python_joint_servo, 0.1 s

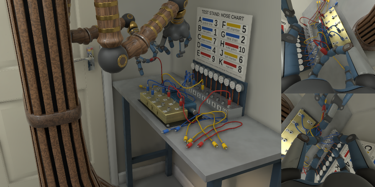R joints 8 -2 -32 122 18 -96 32, 512 55 1131, 22 45 -87, 98 -10 20, 52, tips 0 -36 179, 36 0 179, 0 36 179, -36 0 179. L joints -1 -17 19 116 51 -98 6, 436 184 1042, 18 -68 -71, -97 -25 0, 0, tips 0 10 161, 116 0 176, 0 -9 159, -116 0 177. Torso joints 677. Camera -202 -1204 1485, 35 86 -38, 92 -39 -3
right.servo_j([0.143, -0.044, -0.557, 2.130, 0.308, -1.673, 0.559])
right.gripper.move(0.052)
right.move_thumb(0.000, -0.036, 0.179)
right.move_index(0.036, 0.000, 0.179)
right.move_middle(0.000, 0.036, 0.179)
right.move_ring(-0.036, 0.000, 0.179)
left.servo_j([-0.024, -0.296, 0.334, 2.020, 0.888, -1.708, 0.102])
left.gripper.move(0.000)
left.move_thumb(0.000, 0.010, 0.161)
left.move_index(0.116, 0.000, 0.176)
left.move_middle(0.000, -0.009, 0.159)
left.move_ring(-0.116, 0.000, 0.177)
torso.move(0.677)

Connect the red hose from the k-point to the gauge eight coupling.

right.servo_j([0.166, -0.071, -0.523, 2.141, 0.410, -1.657, 0.390])
right.gripper.move(0.053)
left.servo_j([-0.028, -0.296, 0.319, 2.039, 0.889, -1.706, 0.126])
left.move_thumb(0.000, -0.006, 0.147)
left.move_index(0.116, 0.000, 0.177)
left.move_middle(0.000, 0.014, 0.138)
left.move_ring(-0.115, 0.000, 0.177)
